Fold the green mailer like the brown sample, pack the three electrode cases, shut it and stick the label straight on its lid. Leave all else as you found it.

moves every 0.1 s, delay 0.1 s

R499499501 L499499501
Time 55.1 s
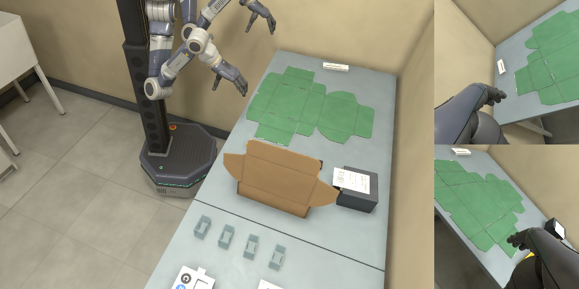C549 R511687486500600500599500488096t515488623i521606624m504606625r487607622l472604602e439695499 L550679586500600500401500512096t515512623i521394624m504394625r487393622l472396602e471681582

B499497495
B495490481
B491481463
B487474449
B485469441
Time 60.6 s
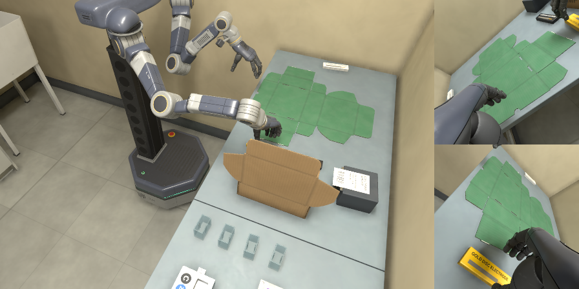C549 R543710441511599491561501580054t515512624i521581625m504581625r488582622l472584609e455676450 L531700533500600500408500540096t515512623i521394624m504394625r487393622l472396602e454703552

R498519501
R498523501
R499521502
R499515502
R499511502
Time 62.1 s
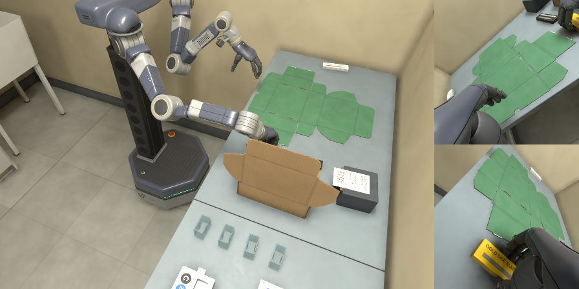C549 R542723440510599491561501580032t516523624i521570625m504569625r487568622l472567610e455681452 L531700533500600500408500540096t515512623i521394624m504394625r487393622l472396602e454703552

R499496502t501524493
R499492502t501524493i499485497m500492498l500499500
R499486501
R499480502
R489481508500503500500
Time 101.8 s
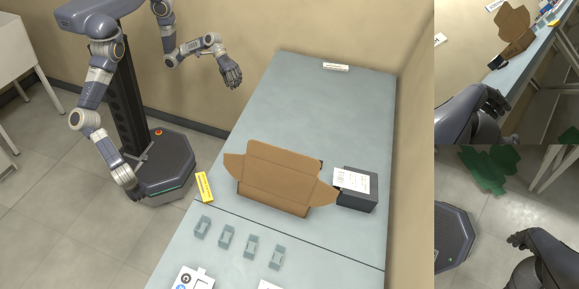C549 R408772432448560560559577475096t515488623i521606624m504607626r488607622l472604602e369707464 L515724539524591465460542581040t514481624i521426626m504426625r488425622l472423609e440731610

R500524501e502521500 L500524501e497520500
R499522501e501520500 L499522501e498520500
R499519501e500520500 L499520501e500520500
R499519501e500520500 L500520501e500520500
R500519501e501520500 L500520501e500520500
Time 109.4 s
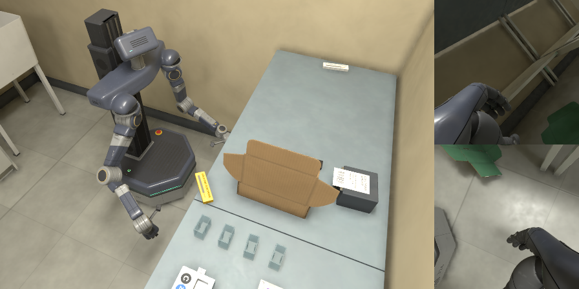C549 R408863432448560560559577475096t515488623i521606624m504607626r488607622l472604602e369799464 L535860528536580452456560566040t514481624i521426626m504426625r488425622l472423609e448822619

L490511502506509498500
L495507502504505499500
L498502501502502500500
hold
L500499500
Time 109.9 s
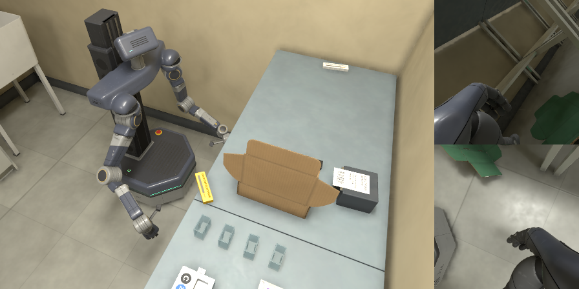C549 R408863432448560560559577475096t515488623i521606624m504607626r488607622l472604602e369799464 L531865529533583455465555576040t514481624i521426626m504426625r488425622l472423609e450821620

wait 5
L500499500
hold
hold
hold
R500502500 L500501501
R500507500e501508500 L500506501e500508500
R500513501e500516500 L499514500e500516500
R500519501e500520500 L499521500e501520500
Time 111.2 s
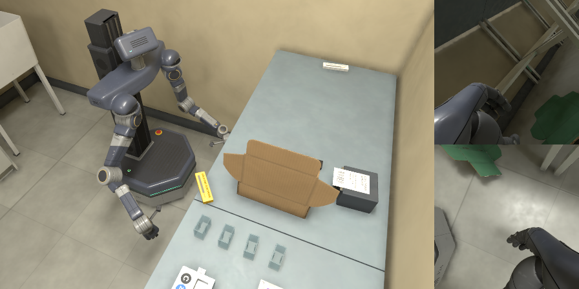C549 R408864432448560560559576475096t515488623i521606624m504607626r488607622l472604602e369801464 L532866528533583455465555576040t514481624i521426626m504426625r488425622l472423609e450822620

R500524500e502521500 L500524500e501520499
R500524500e502521500 L500524500e501520499
R500520500e500520500 L500521501e501520500
R500518501e499520500 L500518501e500520500
R500520501e500520500 L500519501e500520500
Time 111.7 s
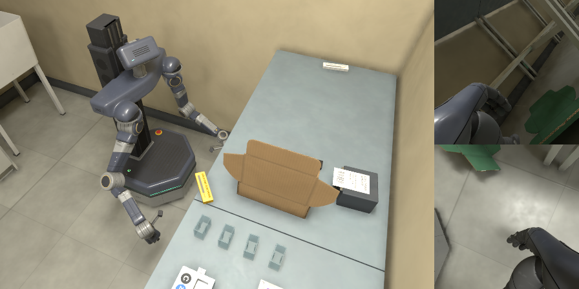C549 R408877432448560560559577475096t515488623i521606624m504607626r488607622l472604602e370812464 L531879528532583455465555576040t514481624i521426626m504426625r488425622l472423609e450834620

R500519500e500520500 L500520501e501520500
R500519500e500520500 L500520500e501520500
R499518500e500520500 L500518500e500520500
R499518500e500520500 L500518501e500520500
R500517500e499520500 L500517501e500520500
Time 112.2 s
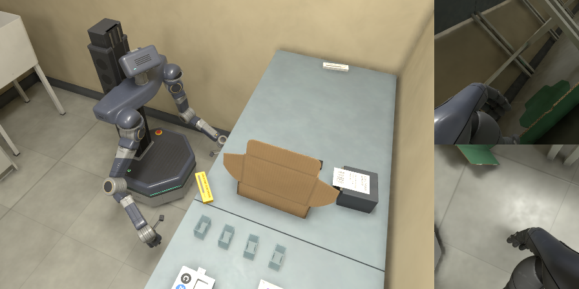C549 R408888432448560560559577475096t515488623i521606624m504607626r488607622l472604602e370823464 L531890528532583455465555576040t514481624i521426626m504426625r488425622l472423609e450845620

R500513501e498519499 L500513500e500520501
R500506501e498511499 L500507500e500512501
hold
R500499500
hold
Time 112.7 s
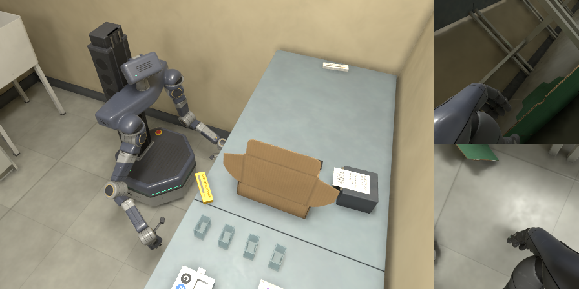C549 R408894433448560560559576475096t515488623i521606624m504607626r488607622l472604602e369831464 L531896528533583455465555576040t514481624i521426626m504426625r488425622l472423609e450853620

hold
L503507494
L507514488
L509517486500501500500
L509516486t501497501i500505500m500504500r500504500l500504500
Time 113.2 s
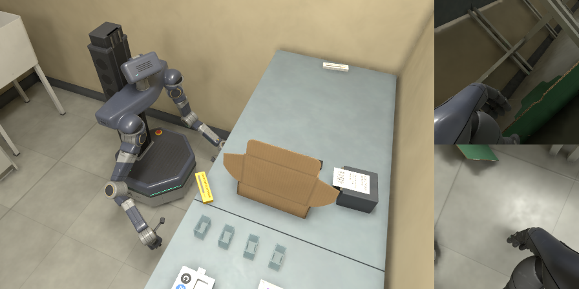C549 R408894432448560560559577475096t515488623i521606624m504607626r488607622l472604602e369831464 L534900525532583455465555576040t514481624i521426626m504426625r488425622l472423609e454852619

L508515487t501496501m500505500r500505500
L508515489t500496500i500506500m500505500r500505500l500505500
L507514490t500495500i500504500m500505500r500505500l501505500
L506513491t500495499m500501500
L503507495t501483496i499508498m500504499
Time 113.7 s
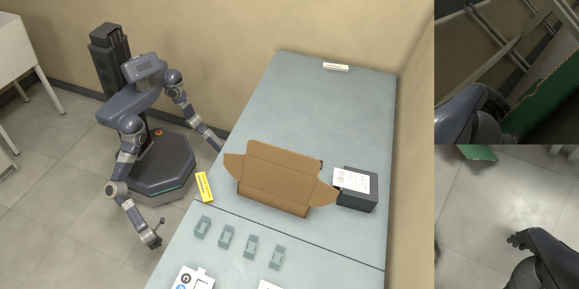C549 R408894432448560560559577475096t515488623i521606624m504607626r488607622l472604602e369831464 L538909518532583455466555576028t515475625i521433626m504432625r488432622l472430609e462850610

L501502499t500496499i500503499m500501499
Lt501490498i500506499m500504499
Lt499503502i500501501m500503501r500504500l500504500
Lt500502502i500502501m500503501r500505500l500505500
Lt499501502i500502501m500504501r500505500l500505500
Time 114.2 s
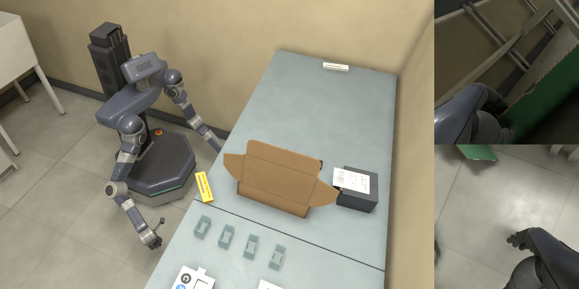C549 R408894432448560560559577475096t515488623i521606624m504607626r488607622l472604602e369831464 L539910517532583455466555576013t515466623i521439625m504436625r488436622l473433609e464849607

Lt500497500i500504500m500505500r500505500l500505500
Lt500495500i500505500m500505500r500505500l500505500
Lt500495500i500505500m500506500r500505500l500506500
Lt500496500i500505500m500505500r500505500l500506500
Lt500496500i500506500m500506500r500505500l500506500
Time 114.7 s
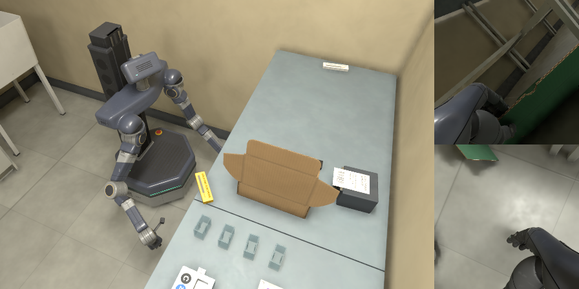C549 R408894432448560560559577475096t515488623i521606624m504607626r488607622l472604602e369831464 L539910517532583455466555576003t515463625i521444626m504444626r488443622l472442610e464849607

Lt500493498i500504499m500502499r500507500l500506500
Lt502478490i499512494m500505497
Lt505464481i498519490m501507495
Lt505463478i498522488m501509495
L499498500t505464479i497524488m501510495r501507497l500501500
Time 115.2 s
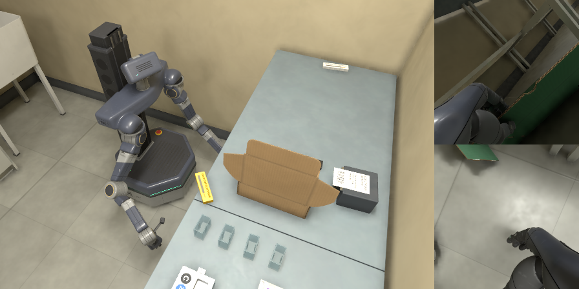C549 R408894432448560560559577475096t515488623i521606624m504607626r488607622l472604602e369831464 L539910517532583455466555576000t516459624i522446626m505448624r488450622l472449610e464849607

L497490503
L496483506t504464479
L495479506
L494479506
L495478506
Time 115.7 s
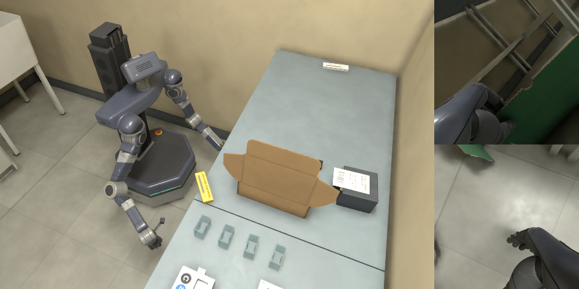C549 R408894432448560560559577475096t515488623i521606624m504607626r488607622l472604602e369831464 L537903519532583455466555576000t517458623i522445626m506448624r488452622l472449610e462850613

L495480505
L496487503499500500500
hold
Lt503465480i497525487r501506497
hold
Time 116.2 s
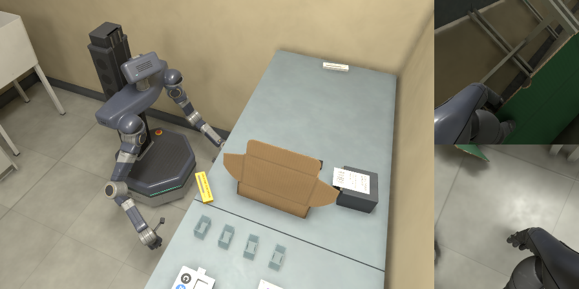C549 R408894432448560560559577475096t515488623i521606624m504607626r488607622l472604602e369831464 L535897521532583454466555576000t517458623i522445626m506448625r488452622l472450610e460850619

hold
R500495500e501496500 L500495501e500496500
R500489500e501490500 L500489501e500489500
R500482501e500483500 L500482501e500483500
R500477501e499480500 L500477500e501479501
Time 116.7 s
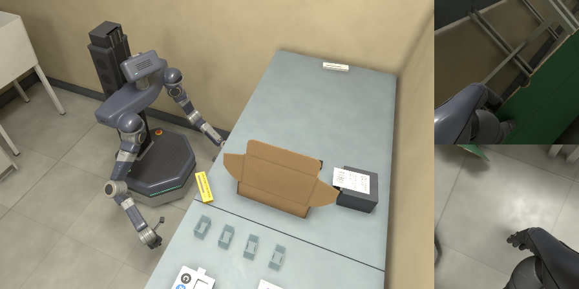C549 R408891432448560560559577475096t515488623i521606624m504607626r488607622l472604602e369828464 L535893521532583454466555576000t517458623i521445626m506448625r488452622l472450610e460848619

R500474500e499479500 L500473500e502478503
R500476500e500479500 L500476501e501479502
R500478500e500479500 L500477501e501479501
R500479500e500479500 L500478500t502466480i498526486e500480500
R500480500e500480500 L500479500e499481499
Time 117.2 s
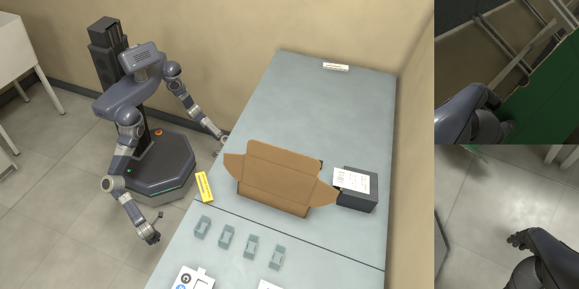C549 R408878432448560560559576475096t515488623i521606624m504607626r488607622l472604602e369817464 L535880521532583454466555576000t517457623i521445626m506448625r488452622l472450610e461836621

R500480501e500481500 L499480500e499481500
R500481501e500481500 L499481501e499481499
R499481501e501481500 L500480501e499481499
R499480500e501481500 L500480500e499480499
R500482500e501480500 L500481500e499481498
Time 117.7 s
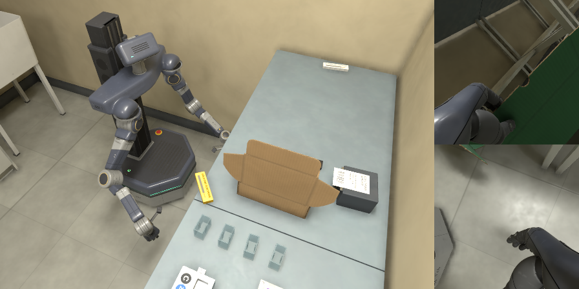C549 R408867432448560560559577475096t515488623i521606624m504607626r488607622l472604602e369806464 L535870521532583454466555576000t517457623i521445626m506448625r488452622l472450610e461825620

R500488501e502483500 L500487501e497484496
R500494501e501491500 L499494501t501467481i498527486r501506497e497492496
hold
hold
hold
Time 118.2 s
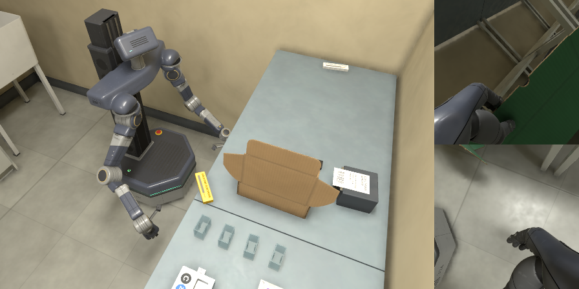C549 R408863433448560560559577475096t515488623i521606624m504607626r488607622l472604602e369799464 L535866521532583454466555576000t516458623i521445626m506448625r487452622l472450610e460818619

hold
hold
B495500500
B486500500
B476500500
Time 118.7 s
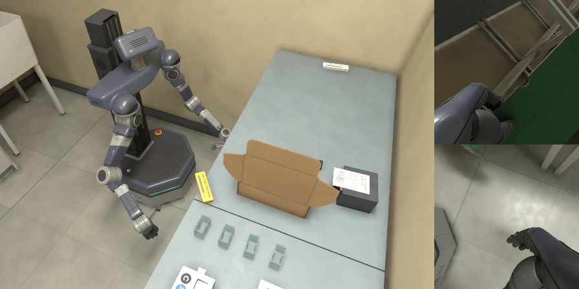C549 R407863433448560560559577475096t515488623i521606624m504607626r488607622l472604602e368799464 L534866522532583455466555576000t516457623i521445626m506448625r487452621l472450610e460818620

B467500500
B459500500
B452500500
B445500500
B440500499
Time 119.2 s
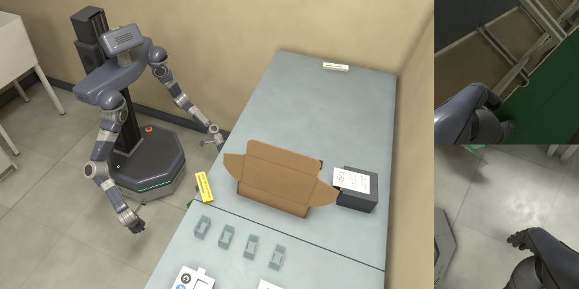C549 R387863442448560560559577475096t515488623i521606624m504607626r488607622l472604602e350799472 L514866531532583454466555576000t516458623i521445626m506448625r487452621l472450610e442818627

B437500499
Lt500468482 B434500500
B433500500
B434500500
B436500500
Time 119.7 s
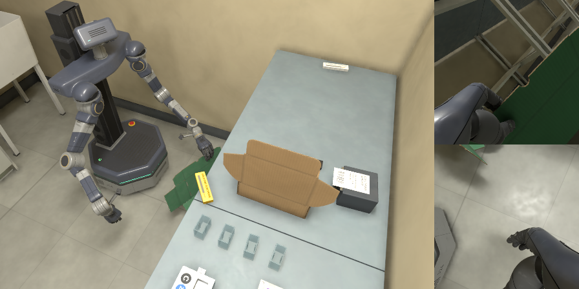C549 R353863456448560560559576475096t515488623i521606624m504607626r488607622l472604602e317799486 L480865545532583454466555576000t516458623i521445626m506448625r487452622l472450610e409818642

B439500500
B443500499
L500499500 B449500499
B456500500
B464500500
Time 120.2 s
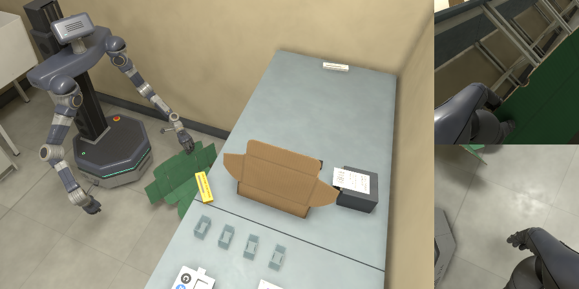C549 R324863469448560560559576474096t515488623i521606624m504607626r488607622l472604602e287799499 L451865557532583454466555576000t516458623i521445626m506448625r487452622l472450610e379818655

B473500500
B482500500
B492500500
Li498528485
hold
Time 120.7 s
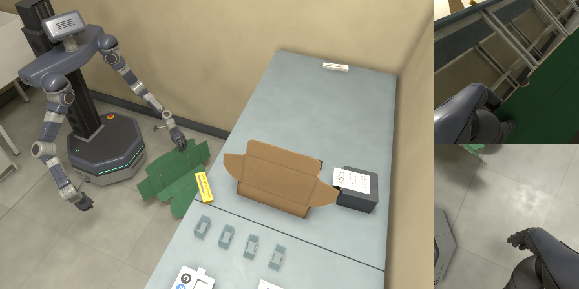C549 R314863474448560560559576474096t515488623i521606624m504607626r488607622l472604602e275799505 L441865562532583454466555576000t516458623i521445626m506448625r487452622l472450610e367818660

hold
hold
hold
hold
L497484504497498497500t499468483r502507496
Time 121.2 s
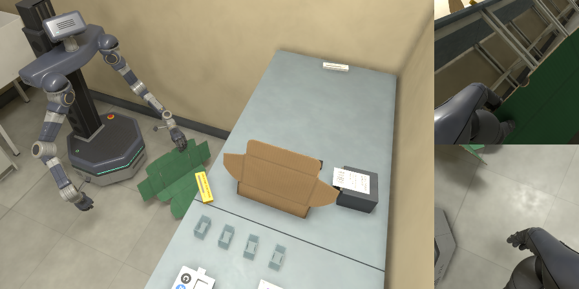C549 R314863473448560560559577475096t515488623i521606624m504607626r488607622l472604602e275799505 L442865562532583454466555576000t516458623i521445626m506448625r487452622l472450610e367818660

L494469507495496494500
L493463509494495493500
L494464508494495493500
L494464508494495493500
L493464508494495493500
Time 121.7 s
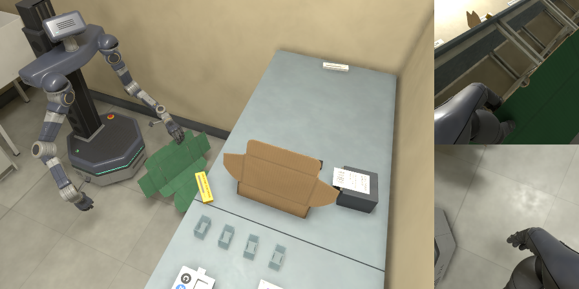C549 R314863474448560560559577475096t515488623i521606624m504607626r488607622l472604602e275799505 L439849565545575451467565569000t516458623i521445626m506448624r488452621l472450610e355821662

L493464507494496493500
L493464507494496492500
L494464508494495492500
L494464508494495493500
L494465508494495493500
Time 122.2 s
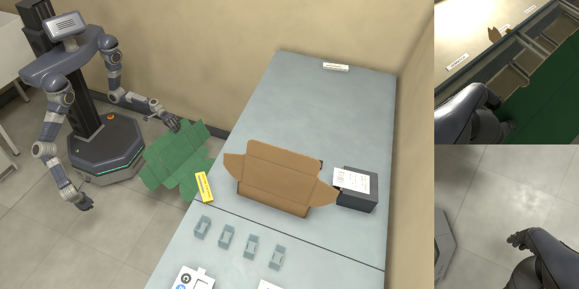C549 R314863473448560560559577475096t515488623i521606624m504607626r488607622l472604602e275799505 L436829569560562449472576559000t516458623i521445626m506448624r488452621l472450610e333823647

L494465508494495493500
L494465508494496493500e481493484
L494465508494496493500
L494465508494495493500
L494465507494495492500
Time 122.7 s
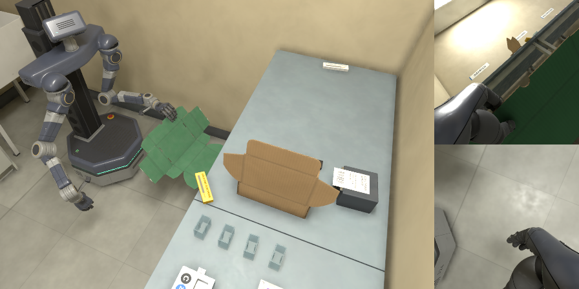C549 R314863473448560560559577475096t515488623i521606624m504607626r488607622l472604602e275799505 L433809573572548449478585548000t516458623i521445626m506448625r488452621l472450610e321819636

L494465507494495492500e488494491
L494465508494495493500e489494490
L494464508494495493500e491494492
L494464507494495492500e492494493
L494465507494495492500e493495493
